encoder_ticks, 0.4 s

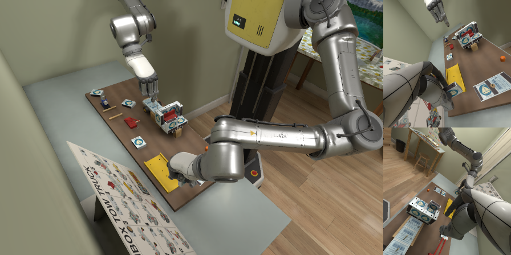R joints 72 55 -80 119 88 -40 -14, 551 -53 1038, 1 4 -100, 4 100 4, 15, tips 15 29 134, 17 73 136, 7 47 79, -11 44 71. L joints 37 52 -37 96 89 -66 -44, 631 255 950, 1 -4 -100, -23 97 -4, 0, tips 18 -39 122, 20 -63 123, 7 -47 72, -11 -44 63. Torso joints 844. Base. Camera 879 525 1535, -49 -51 -70, -77 64 7
2863,2677,1141,3397,3054,1593,1889,15,15,29,134,17,73,136,7,47,79,-11,44,71,2467,2639,1630,3139,3059,1300,1551,0,18,-39,122,20,-63,123,7,-47,72,-11,-44,63,844,0,0,2048

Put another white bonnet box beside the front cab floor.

2813,2753,1191,3304,3236,1545,1634,14,15,29,134,17,73,135,7,47,80,-11,43,70,2493,2664,1637,3302,3054,1264,1690,0,19,-50,118,21,-53,119,7,-47,69,-11,-45,61,845,0,0,2048
